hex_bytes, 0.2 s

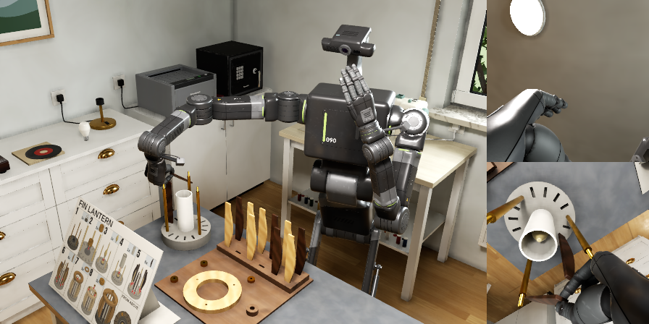R -261 816 1560, 28 43 86, -37 87 -31, 0, tips 15 35 125, 17 51 124, 7 45 63, -10 43 56, -22 42 51. L 327 431 1434, -34 -53 78, 22 76 61, 96, tips 15 12 123, 21 -106 124, 4 -106 125, -13 -107 122, -28 -104 102. Base. Camera 1885, 0 44 90, 100 0 0

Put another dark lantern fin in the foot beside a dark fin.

82280C8028C96A779BFFF8008008008008008008008008008008008008008008007F87FB7FD8008008000008008008008008008008008008008008008008008008008017FD805
